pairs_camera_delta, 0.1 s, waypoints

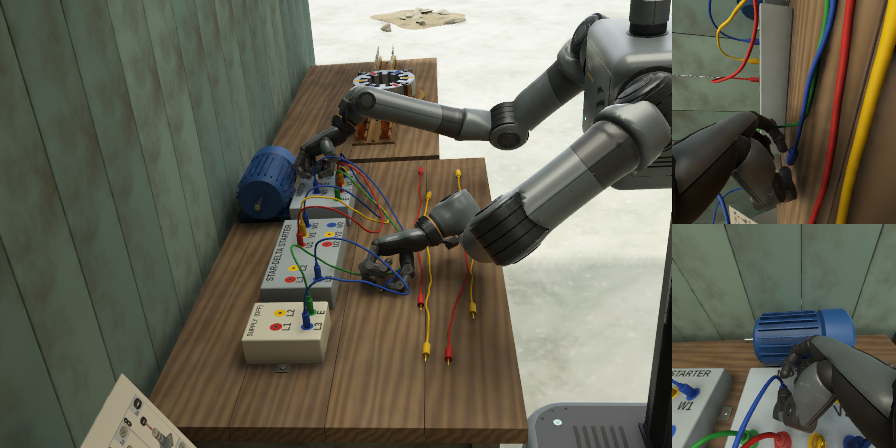R -50 -105 1763, -4 98 -20, -92 5 40, 4, tips 17 32 107, 25 61 109, 6 44 75, -13 40 67. L 84 127 1458, -33 91 -26, 93 26 -27, 10, tips 17 -28 107, 26 -65 109, 6 -44 75, -13 -40 67. Base. Camera 814, -10 -88 -47

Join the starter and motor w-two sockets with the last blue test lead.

R: position x=+0 y=-1 z=+0 grip=+1 thumb thumb_x=+0 thumb_y=+0 thumb_z=+1 index index_x=+0 index_y=+0 index_z=+0 middle middle_x=+0 middle_y=+0 middle_z=-1 ring ring_x=+0 ring_y=+0 ring_z=-2 | L: position x=+8 y=-3 z=+12 rotation rx=+0.1 ry=+1.1 rz=+0.5 grip=+1 thumb thumb_x=+0 thumb_y=-1 thumb_z=+0 index index_x=+0 index_y=+0 index_z=-1 middle middle_x=+0 middle_y=+0 middle_z=+0 ring ring_x=+0 ring_y=-1 ring_z=+0 | base forward=+0 left=+0 turn_left=+0.0
